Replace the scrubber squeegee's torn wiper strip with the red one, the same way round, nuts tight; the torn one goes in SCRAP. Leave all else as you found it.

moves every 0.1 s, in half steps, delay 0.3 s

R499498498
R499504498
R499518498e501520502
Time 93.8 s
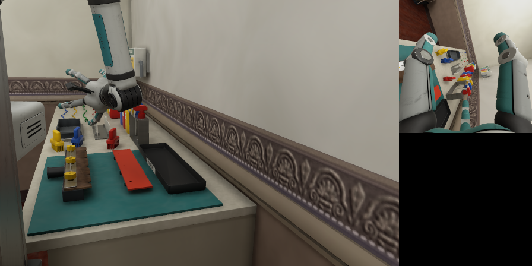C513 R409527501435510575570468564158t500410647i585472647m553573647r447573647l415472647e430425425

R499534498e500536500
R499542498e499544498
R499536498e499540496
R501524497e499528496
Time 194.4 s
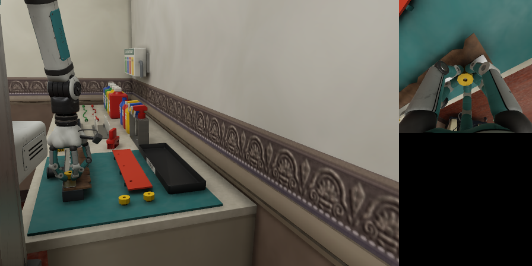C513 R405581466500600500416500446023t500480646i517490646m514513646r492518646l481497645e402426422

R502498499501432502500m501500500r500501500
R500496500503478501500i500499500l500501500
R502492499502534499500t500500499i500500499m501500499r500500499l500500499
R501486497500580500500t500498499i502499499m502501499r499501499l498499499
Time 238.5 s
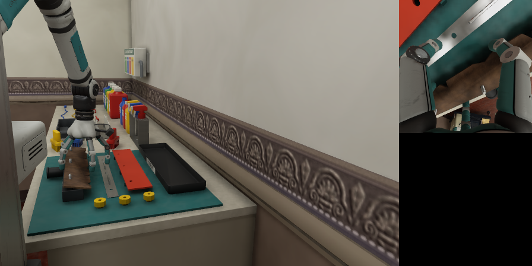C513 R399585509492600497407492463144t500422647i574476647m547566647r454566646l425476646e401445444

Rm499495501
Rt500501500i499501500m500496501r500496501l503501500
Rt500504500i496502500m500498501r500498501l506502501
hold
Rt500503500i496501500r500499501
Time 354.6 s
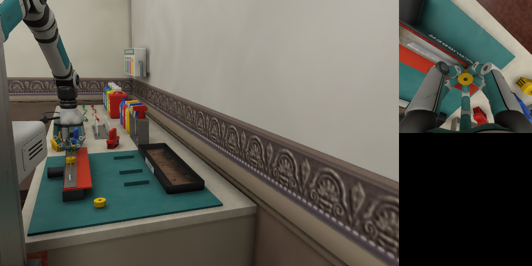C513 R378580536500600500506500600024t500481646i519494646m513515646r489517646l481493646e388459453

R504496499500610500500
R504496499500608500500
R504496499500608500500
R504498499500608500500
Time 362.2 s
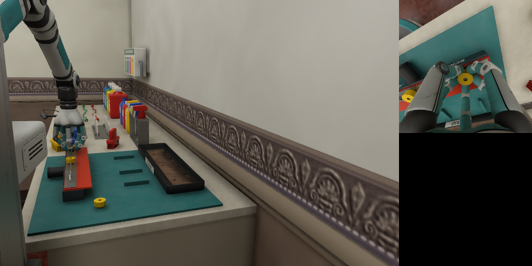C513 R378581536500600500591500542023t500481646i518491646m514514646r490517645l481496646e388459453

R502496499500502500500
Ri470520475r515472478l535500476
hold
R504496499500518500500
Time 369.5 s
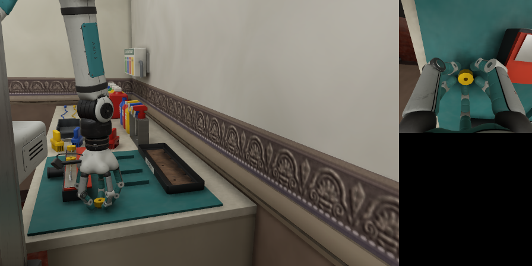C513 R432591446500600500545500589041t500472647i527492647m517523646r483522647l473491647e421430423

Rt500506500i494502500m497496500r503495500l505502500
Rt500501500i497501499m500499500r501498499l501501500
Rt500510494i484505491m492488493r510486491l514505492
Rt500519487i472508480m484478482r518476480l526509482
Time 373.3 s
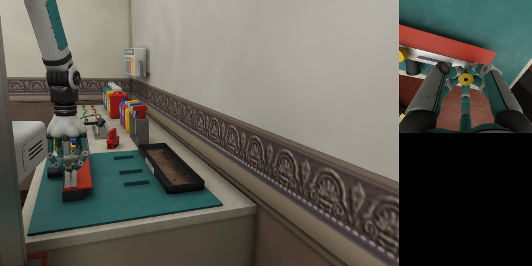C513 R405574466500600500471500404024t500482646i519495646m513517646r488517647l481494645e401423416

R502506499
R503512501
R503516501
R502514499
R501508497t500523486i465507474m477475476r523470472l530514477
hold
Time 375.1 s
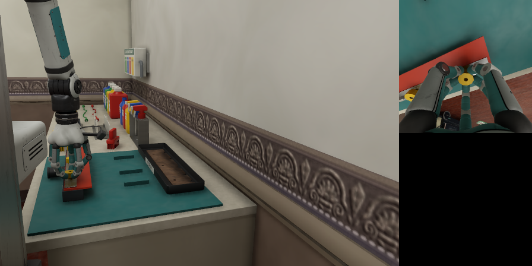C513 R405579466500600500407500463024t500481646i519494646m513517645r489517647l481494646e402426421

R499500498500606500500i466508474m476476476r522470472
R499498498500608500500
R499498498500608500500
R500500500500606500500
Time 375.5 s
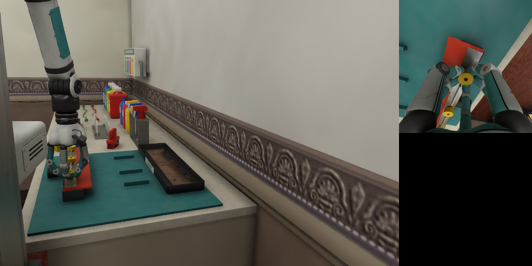C513 R405579466500600500404500529024t500481646i518494646m513517645r489517647l481494646e402426421

R500498500500606500500
R500498500500606500500
R500498500500606500500
R500498500500606500500
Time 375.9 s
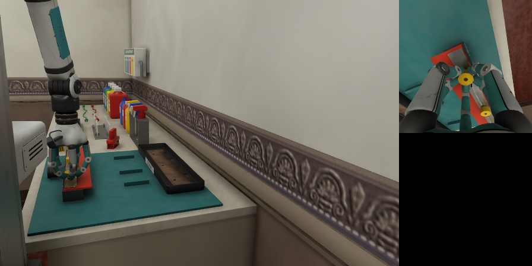C513 R405579466500600500462500593024t500481646i518494646m513517645r489517646l481494646e402426421

R502498499500608500500
R502498499500608500500
R502498499500606500500
R502498499500606500500
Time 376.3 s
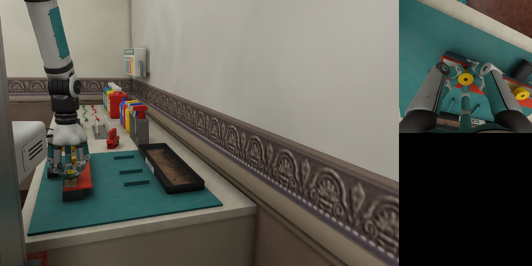C513 R405579466500600500538500592024t500481646i519494646m513517645r489517646l481494646e402426421

R502498499500606500500i466509474m475477476
R502498499500606500500
R504498499500606500500
R503498497500608500500
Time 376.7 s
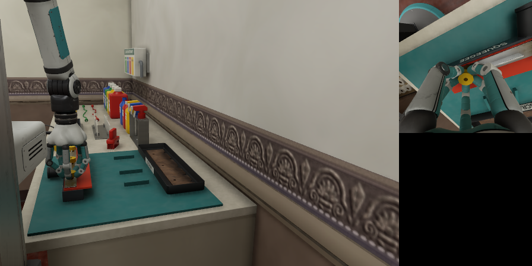C513 R405580466500600500592500539024t500481646i518494646m513517645r489517646l481494646e401426421

R503498497500608500500
R503498497500606500500
R503498497500606500500
R503498497500606500500t500513493i479505488m486485489r514481487l518508489
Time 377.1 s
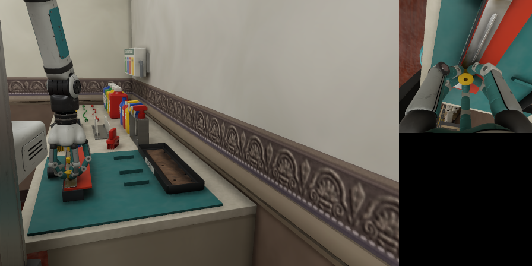C513 R405580466500600500596500471024t500481646i519495646m512517645r488517647l481494646e401426421

R502498495500608500500t500501499i498501499m498498499r502498499l502501499
R502498495500598500500t500499500i501500500m500501500r500501500l499500500
R501498497498558501500m500501500
R501496497498510501500t500500499i500500499r500500499
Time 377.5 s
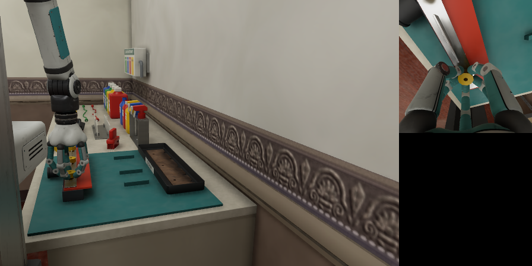C513 R405579466500600500539500408025t500480646i519494647m513517646r488517647l480493646e401425421

R501490497500456500500i500500499m500501499r500500499l500500499
R500484496500416500500t500497499i503499499m501504499r498503499l496499499
R501486497500396500500t500493500i507497500m504506500r495506500l493499500
R501494497500392500500t500492500i507497499
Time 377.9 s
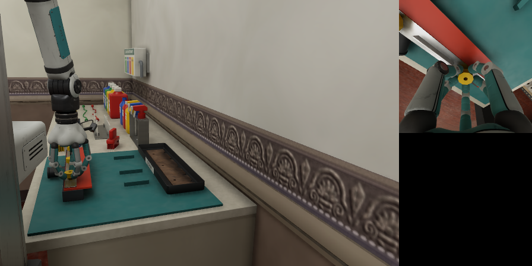C513 R405579466500600500528500404029t500478646i521494647m514518646r487518647l478492646e401425421

R502498499500394500500t500495500i504498500m502502501r497503500l497499501
R502500499500394500500t500499500
R502498499501394502500i499500500r500499500
R501498497501394502500
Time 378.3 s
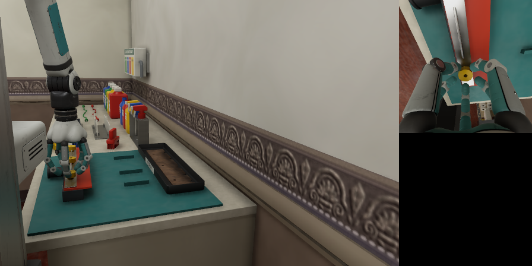C513 R405577466500600500587499450043t500471646i528491646m517524646r483524647l473491646e401424419

R501498497500394500500i499500500
R501500497500394500500
R500500500500394500500
R502498499500394500500
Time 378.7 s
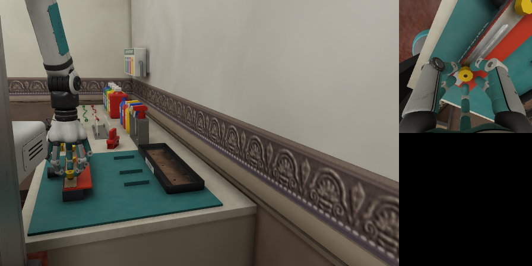C513 R405577466500600500597500526041t500471646i527491646m517523646r483523647l473491647e401424419

R501498497500392500500
R501498497500392500500
R501498497500394500500
R502498499500394500500
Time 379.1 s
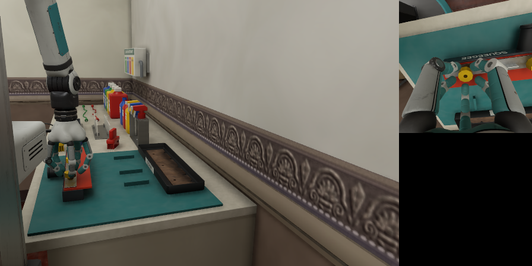C513 R405577466500600500559500581041t500471646i527491646m517523646r483523647l473491647e401424419

R502500499498394501500
R502500499498394501500
R501498497500394500500
R499498498501394502500
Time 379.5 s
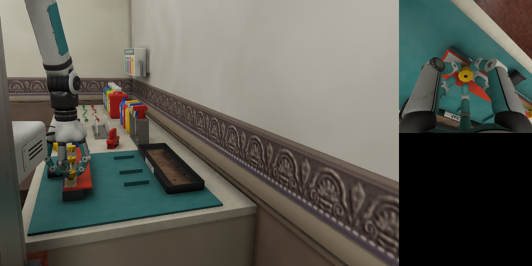C513 R405577466500600500475500597041t500471646i527491646m517523646r483523647l473491647e401424419

R499498498501394502500
R502500499500394500500
R502498499500394500500
R501498497500394500500
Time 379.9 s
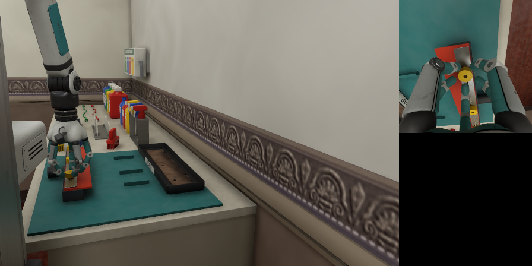C513 R405577466500600500414500551041t500471646i527491646m517523646r483523647l473491647e401424419

R501498497500394500500
R501498497500392500500
R502498499501392502500
R501500497501394502500
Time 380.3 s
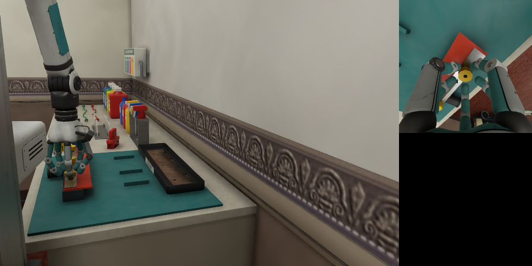C513 R405577466500600499403500476041t500471646i527491646m517523646r483523647l473491647e401424419

R501500497500394500500
R501500497500406500500
R500506500500446500500
R502510499t500501500i498501500m499499500r502498500l502501500
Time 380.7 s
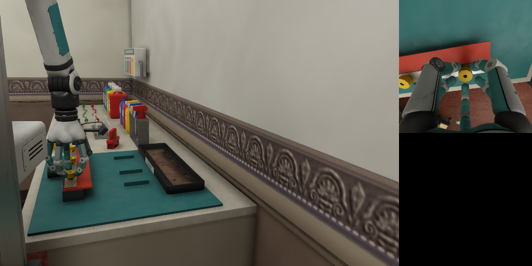C513 R405577466500600499449500414041t500471646i527491646m517523646r483523647l473491647e401424419

R502510499t500504500i496502500m497497500r503496500l505502500
R501504497503500501500r503496500
Rt500504501i496501500m497496500r503496500l505502500
R501498497500500500500t500504501i496501500m498496500r503496500l505502500
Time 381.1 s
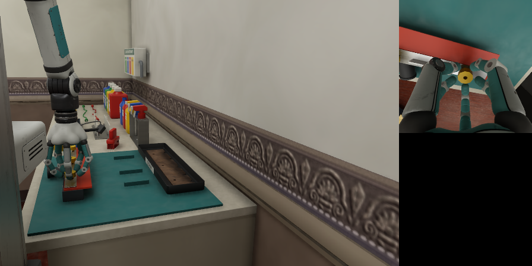C513 R405579466500600499470499404038t500473646i526492646m516522646r484521647l474492647e401425421

Rt500504500i496501500m498496500r503496500l505502500
Rt500505500i496501500m497496500r501500500l501500500
R501500497500514500500t500501500i500500499m497496500
R501500497500552500500t500503499i496501499m498498499r503496498l505501498
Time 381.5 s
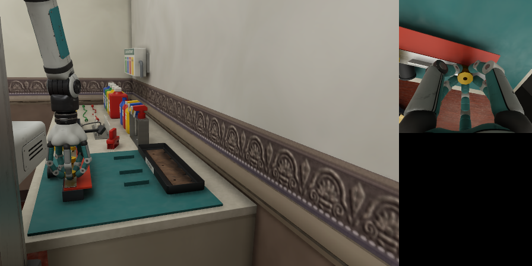C513 R405579466500600500471500404029t500477647i522493647m513518646r487518647l479493647e401425421

R501500497500590500500t500513493i483506490m490487490r512483489l520506489
R501500497500606500500t500521487i472510482m483478481r518474480l531509480
R501500497500608500500t500526482i466512474m479473474r521470473l536511472
R501498497500608500500t500525483i467512475m479474475r521471474l535510473
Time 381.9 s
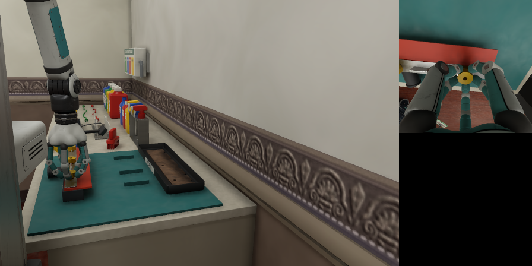C513 R405579466500600500440500420026t500479647i521493647m512516646r488517647l480494647e401425421

R501498497500608500500t500524484m479474476l535509474
R501498497500608500500i468513476l535508474
R501498497500608500500
R501498497500610500500
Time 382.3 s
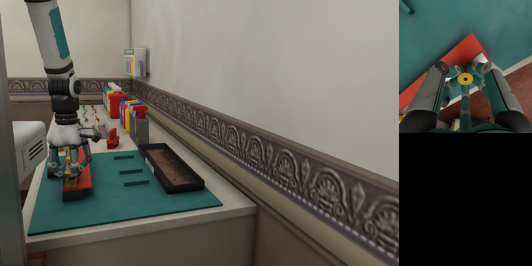C513 R405580466500600500401500487023t500480646i519492646m512515645r488516646l481496646e402426421

R501498497500610500500
R501498497500608500500l536507474
R501498497500608500500
R501498497500608500500
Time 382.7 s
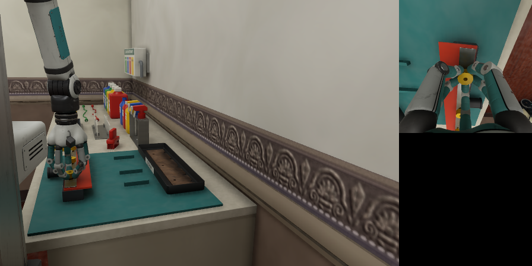C513 R405580466500600500422500562023t500481646i519493646m512515646r488516646l481495646e402426421

R501498497498608501500
R501498497498608501500
R501498497500608500500i469514476l536506474
R501498497500608500500
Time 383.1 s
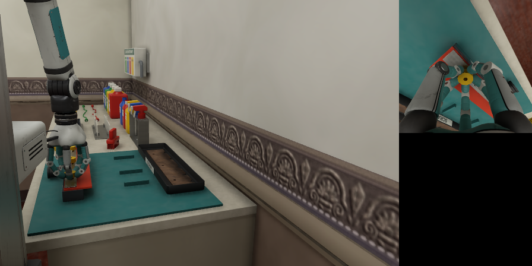C513 R405580466500600500489500599023t500481646i519493646m512515646r488516646l481495646e402426421

R501498497500610500500
R501498497500610500500
R501498497500608500500
R501498497500608500500
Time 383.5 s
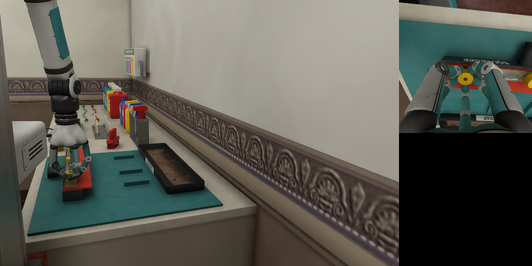C513 R405580466500600500555500583023t500480646i519493646m512516646r488516646l481495646e402426421

R501498497500608500500
R501498497500608500500
R501498497500610500500
R501498497500610500500
